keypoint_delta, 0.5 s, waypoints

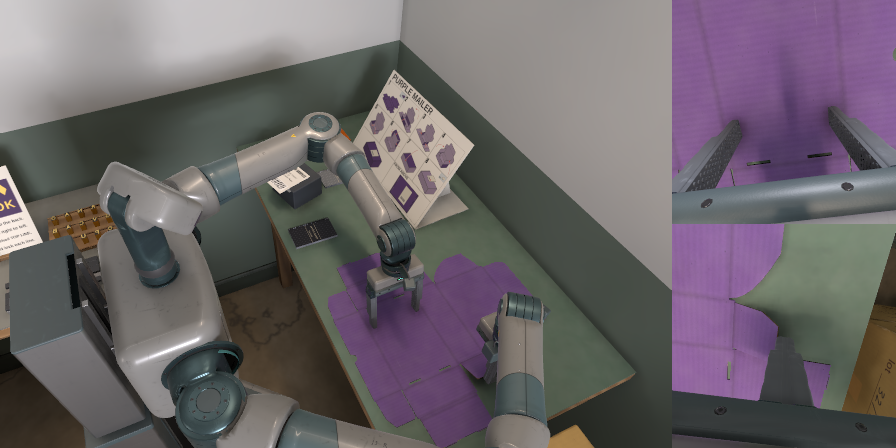R 340 1070 514, 1 100 -1, 40 -1 -92, 0. L 141 1102 700, 6 99 -12, -91 0 -41, 109. Base. Camera 1118, 0 74 68, 100 1 0

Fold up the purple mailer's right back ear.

R473481566497499506500500498 L500513501494498495503500499 B500500501
